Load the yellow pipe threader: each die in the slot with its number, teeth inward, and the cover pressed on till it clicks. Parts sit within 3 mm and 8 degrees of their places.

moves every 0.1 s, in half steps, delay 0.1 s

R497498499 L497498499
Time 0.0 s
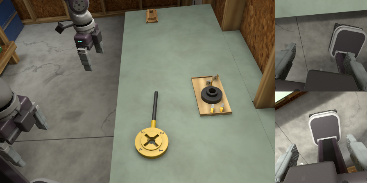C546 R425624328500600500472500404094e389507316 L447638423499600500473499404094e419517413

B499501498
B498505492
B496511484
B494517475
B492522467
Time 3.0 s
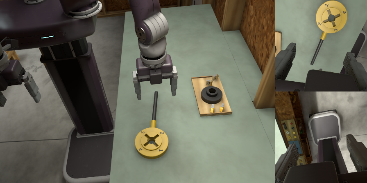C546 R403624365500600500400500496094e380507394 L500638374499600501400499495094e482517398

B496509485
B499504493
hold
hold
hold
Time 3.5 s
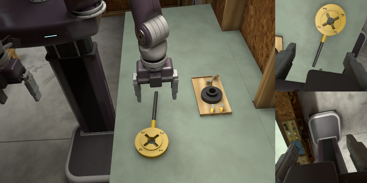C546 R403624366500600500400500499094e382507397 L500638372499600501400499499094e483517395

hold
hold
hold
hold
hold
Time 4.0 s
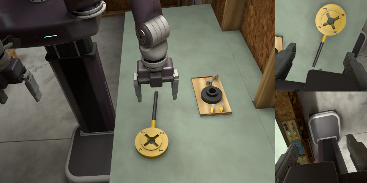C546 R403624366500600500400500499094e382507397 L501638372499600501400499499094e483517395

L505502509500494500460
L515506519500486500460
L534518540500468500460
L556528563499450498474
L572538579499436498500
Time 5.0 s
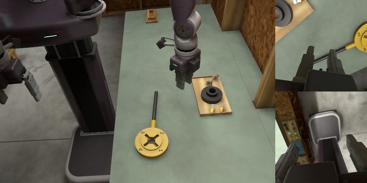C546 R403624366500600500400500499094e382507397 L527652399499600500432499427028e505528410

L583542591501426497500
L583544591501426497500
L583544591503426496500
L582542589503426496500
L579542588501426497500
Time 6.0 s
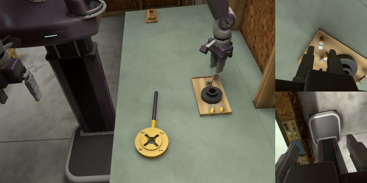C546 R403624366500600500400500499094e382507397 L566675439499600499542500409028e525559440

L501502502
hold
hold
hold
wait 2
L497496502
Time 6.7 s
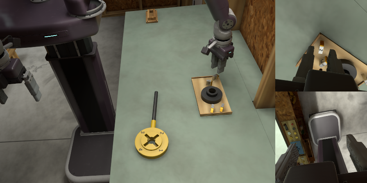C546 R403624366500600500400500499094e382507397 L567676440500600500544500410028e525562441

hold
hold
hold
L493512495
L486526492
L487532493
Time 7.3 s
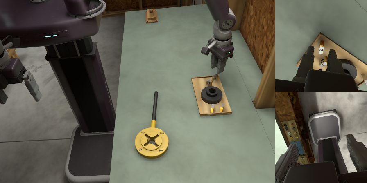C546 R403624366500600500400500499094e382507397 L566677439500600500544500410028e525562441

L494530497
L497524499500500500500
L498516501
hold
hold
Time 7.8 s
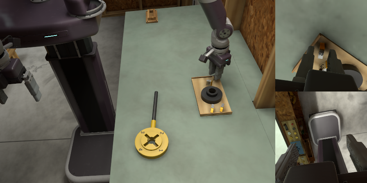C546 R403624366500600500400500499094e382507397 L565684438500600500544500410028e526569440

hold
L498498501500500500472
hold
hold
hold
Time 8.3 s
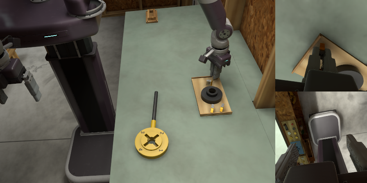C546 R403624366500600500400500499094e382507397 L565684438500600500544500410008e526569440

hold
hold
L497486499
L497472499
L493448495500506500500
L485434485500518500500
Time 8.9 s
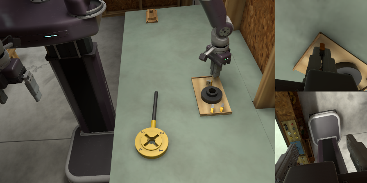C546 R403624366500600500400500499094e382507397 L564681438500600500543500410008e526566440

L467446466500542500500
L446470445501564502500
L432488428501582502500
L427496419501590502500
L425498418501594502500
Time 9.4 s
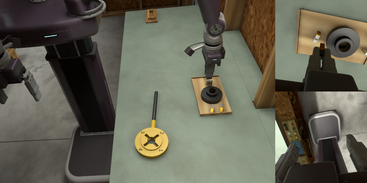C546 R403624366500600500400500499094e382507397 L553672426501600500493500400008e522552432

L425498418498596501500
L425498418498596501500
L422498418500594500500
L422498418500594500500
L424498417499596503500
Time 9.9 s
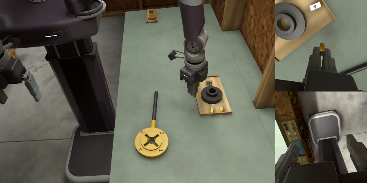C546 R403624366500600500400500499094e382507397 L533672404501600501420501440008e515548415

L425498418499596503500
L423498419500594500500
L422500418500594500500
L422498418498596501500
L423500419498596501500
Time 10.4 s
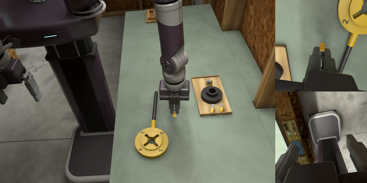C546 R403624366500600500400500499094e382507397 L514672383500600501402500521008e503546396

L427502424500590500500
L439512436500574500500
L453522453498554501500
L474522473498532501500
L490516490
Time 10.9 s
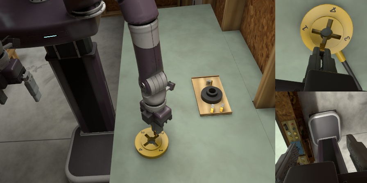C546 R403624366500600500400500499094e382507397 L498675367500600501435500576008e490549381

hold
hold
hold
L497498502
hold
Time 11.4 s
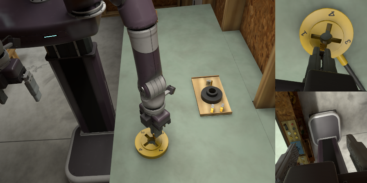C546 R403624366500600500400500499094e382507397 L498677366500600500437500578008e489551380

hold
L499498503
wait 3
L496504509500502500500
L494512515
L494514515
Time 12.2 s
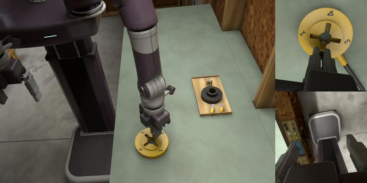C546 R403624366500600500400500499094e382507397 L498678367500600500438500578008e490552380

L497512506
L499516503
L498518501
L497516504
L497512504
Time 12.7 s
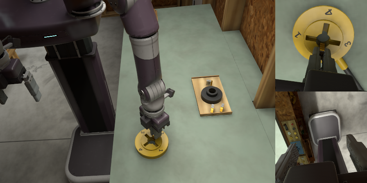C546 R403624366500600500400500499094e382507397 L498683368500600500438500578008e490556380

hold
hold
hold
L497498502500500500514
hold
hold
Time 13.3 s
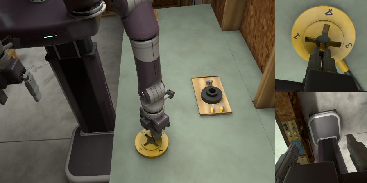C546 R403624366500600500400500499094e382507397 L498684368500600500438500578012e491558380

hold
L501496502
L501486502
L502474503
L518460511500494500500
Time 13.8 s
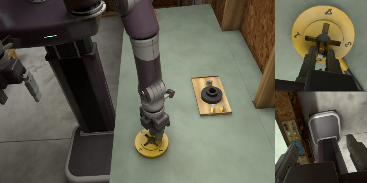C546 R403624366500600500400500499094e382507397 L498682368500600500438500578022e491557380

L538454522500488500500
L568466535500478500500
L591486548500472500500
L605496556500468500500
L607498557502466499500
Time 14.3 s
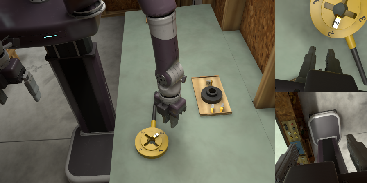C546 R403624366500600500400500499094e382507397 L514675376500600500426500567022e499550388

L607498557502466499500
L606498558502466499500
L606496558501466497500
L604496554501468497500
L585498546501472497500
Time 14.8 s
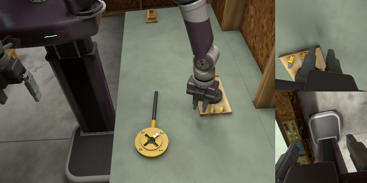C546 R403624366500600500400500499094e382507397 L542675390499600500409500541022e514555404

L563498536501480497500
L534498520501488497500
L511498508
hold
L498498501
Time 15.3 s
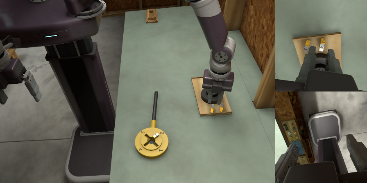C546 R403624366500600500400500499094e382507397 L553675396500600500404500529022e519559411

hold
hold
L497512506
L495526507
L495534507
L497534504
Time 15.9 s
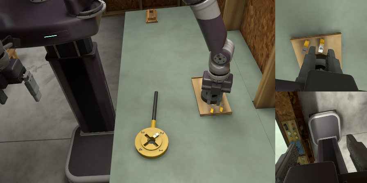C546 R403624366500600500400500499094e382507397 L553678396500600500404500530022e519561411

L498526501
L498514501
L498506501
hold
hold
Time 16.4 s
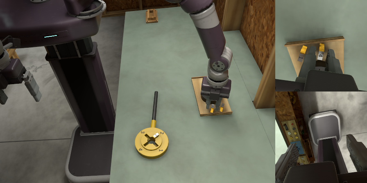C546 R403624366500600500400500499094e382507397 L553685396500600500404500530022e520567411

L497496504500500500478
hold
hold
L498498501
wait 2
L498486501
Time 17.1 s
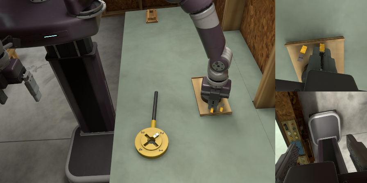C546 R403624366500600500400500499094e382507397 L553684397500600500404500530008e520567411

L498470501500498500500
L492448498500492500500
L483436494498484501500
L462448482498462501500
L440470471499438503500
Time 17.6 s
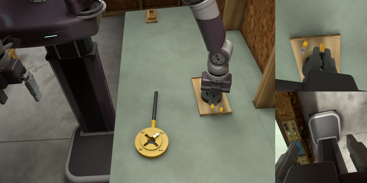C546 R403624366500600500400500499094e382507397 L552676396501600500403501524008e519558411

L426488461501420502500
L420496455498410501500
L417498455498406501500
L416498456498406501500
L416498456498406501500
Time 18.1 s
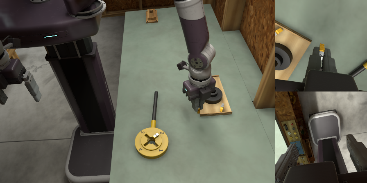C546 R403624366500600500400500499094e382507397 L534672386501600500411501455008e511550401

L414498457497406502500
L416498456497408502500
L416498456498408501500
L416500456499406503500
L416498456498406501500
